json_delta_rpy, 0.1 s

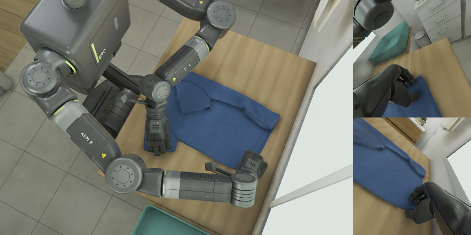R 625 -123 15, 0 1 -100, 7 100 1, 21, tips 15 30 124, 21 65 125, 4 66 124, -13 64 122, -28 66 109. L 328 -176 16, 0 -1 -100, -45 89 0, 25, tips 15 -28 124, 21 -67 126, 4 -68 125, -13 -66 121, -28 -67 109. Base. Camera 561 -403 1074, -18 30 -94, 89 45 -3

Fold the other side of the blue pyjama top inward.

{"right": {"position": {"x": 0.3, "y": 0.9, "z": -0.1}, "grip": 0.00, "thumb": {"thumb_x": 0.6, "thumb_y": 8.3, "thumb_z": -4.0}, "index": {"index_x": -0.4, "index_y": -4.8, "index_z": -1.6}, "middle": {"middle_x": 0.0, "middle_y": -2.8, "middle_z": -1.3}, "ring": {"ring_x": 0.0, "ring_y": -0.9, "ring_z": 0.0}}, "left": {"position": {"x": -0.5, "y": 1.2, "z": -0.2}, "grip": 0.00, "thumb": {"thumb_x": 0.8, "thumb_y": -8.9, "thumb_z": -3.5}, "index": {"index_x": 0.0, "index_y": 4.8, "index_z": -1.2}, "middle": {"middle_x": 0.0, "middle_y": 2.6, "middle_z": -0.7}, "ring": {"ring_x": 0.0, "ring_y": 1.2, "ring_z": 0.0}}}
